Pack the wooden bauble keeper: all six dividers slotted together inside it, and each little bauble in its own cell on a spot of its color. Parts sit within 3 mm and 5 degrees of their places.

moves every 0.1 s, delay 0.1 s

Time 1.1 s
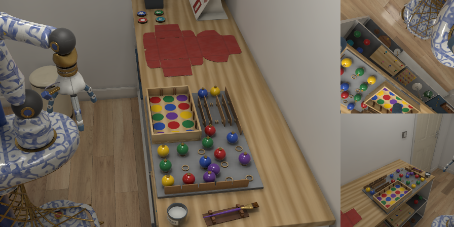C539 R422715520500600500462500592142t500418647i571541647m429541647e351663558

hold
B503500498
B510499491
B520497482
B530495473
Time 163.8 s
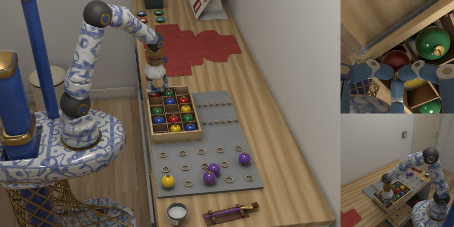C539 R482780637499600500555500416007t500486632i509505632m491505633e436668593

Rt500497500i503502500m497501500
Rt500494500i507504500m493504500
Rt500496500i507504500
Rt500498500
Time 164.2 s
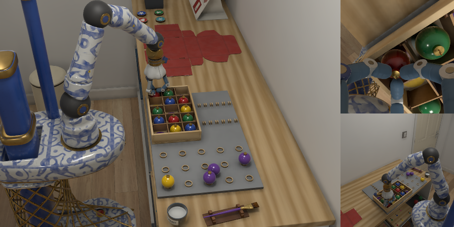C539 R482780637499600500555500416015t500482632i512507632m488507632e436668593

hold
R502497499t500497500i503502500m496502500
R505490495t500493500i506504500m493504500
R511485488
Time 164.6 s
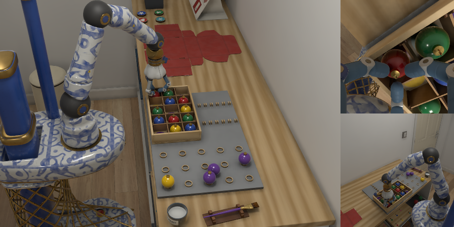C539 R482780637499600500555500416024t500479632i518510632m483510632e436668593

R521485477
R530488468
R534492462500500499500
R535496461
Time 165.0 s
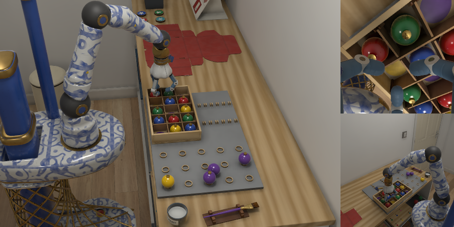C539 R490774628499600500555501416038t500473632i523513632m477513633e436667589

R536498460
R537500460
R537500459
R537500459
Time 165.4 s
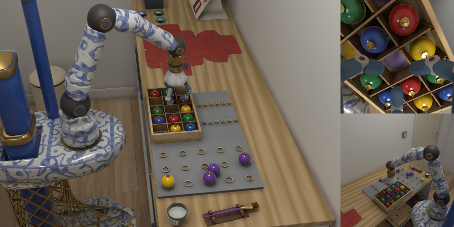C539 R505773611499600500555500416038t500473632i523513633m477513633e441668585

R536500460
R536500460
R536500460500500498500
R537500459
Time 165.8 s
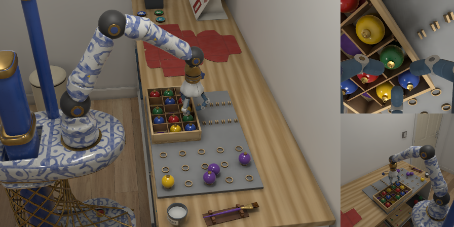C539 R521773593499600500555500416038t500473632i523513633m477513633e451672582

R537500459
R536500460
R537500460
R536500460
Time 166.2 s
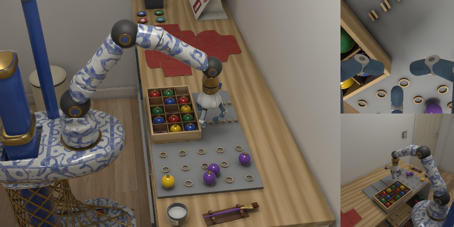C539 R534773578500600500555500416038t500473632i523513633m477513633e462679576

R536500460500500498500
R536500460
R535501461
R533502464
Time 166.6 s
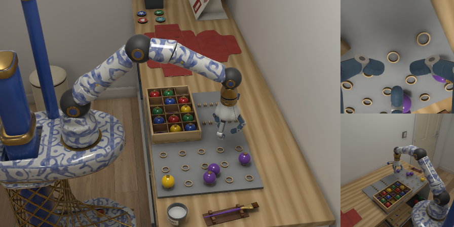C539 R552773558501600500555500416038t500473632i523513633m477513633e474690569

R531502467
R526502471
R519504479500500500500
R511504488
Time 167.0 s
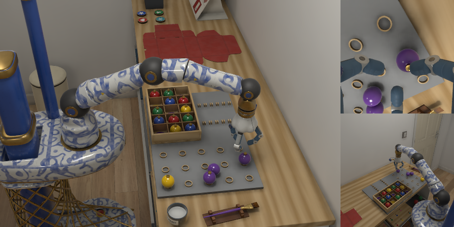C539 R564774544501600500555499416038t500473632i523513633m477513633e485707561

hold
hold
hold
hold
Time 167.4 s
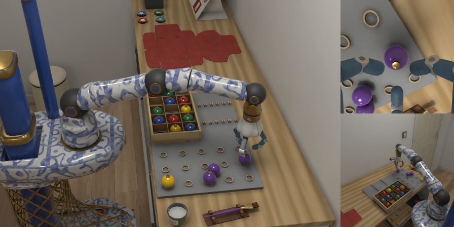C539 R567775541500600500555500416038t500473632i523513633m477513633e488714558

R500504500t500506500i496498500m504498500
R499509500
R498512500i496498500m504498500
R498511500t500503500i496497500m504498500
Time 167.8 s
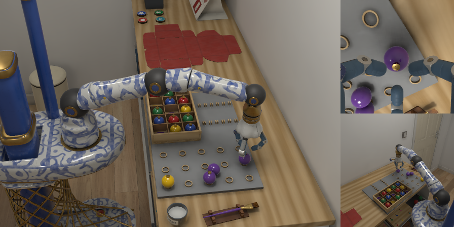C539 R567776541501600500555500416034t500476632i522513633m478512633e487713558

R499510500t500502500i496497500m504498500
R501508500t500503500i496497500m504498500
R500505500t500503500i496498500m504497500
R500501500t500504500i496498500m504497500
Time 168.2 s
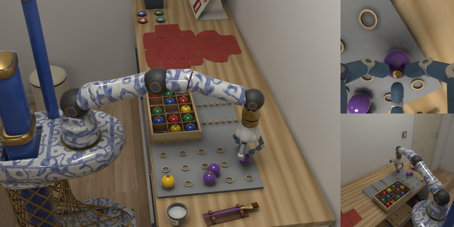C539 R567781541501600500555500416023t500480632i516509633m483510633e487713558

Rt500504500i496498500m504497500
Rt500504500i496498500m505498500
Rt500504500i496498500m505498500
Rt500504500i496498500m505498500
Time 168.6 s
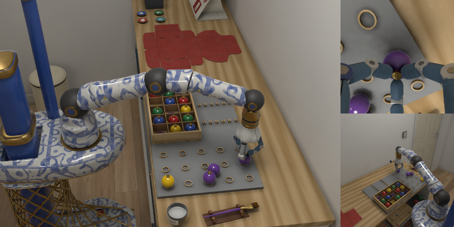C539 R567781541501600500555500416014t500484633i513507633m487507633e487713558

Rt500504500i496497500m505497500
Rt500500499i498499498m502499498
R500499500t500502498i496498496m504497496
R499491501t500503497i495498495
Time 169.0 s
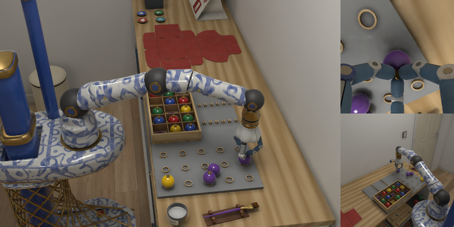C539 R567781540501600500555499416007t500487633i510505634m491506634e487713558

R496481502500500499500t500504498i495497497m505497497
R489472505499500498500t500505498
R481468509t500505497i494496496m506496496
R471471514500500499500t500505497i493496495m507496495
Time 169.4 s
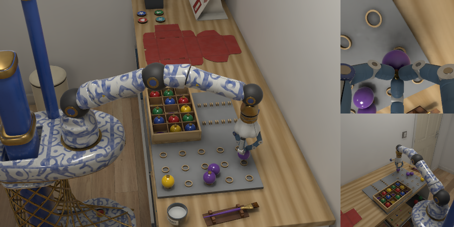C539 R565774541502600499555498416007t500487633i509505633m491505633e484706560

R463478517t500506496m507495494
R457486520
R454491522
R451496524
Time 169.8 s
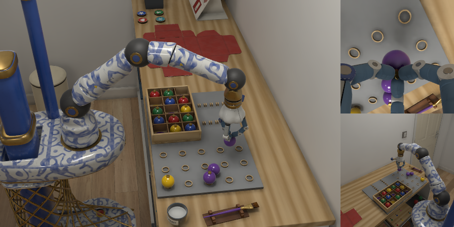C539 R552765547504600499555497416006t500488633i509505633m491505633e470686565

R449498524500500502500
R448499524
R450500524500500502500
R450500524500500503500
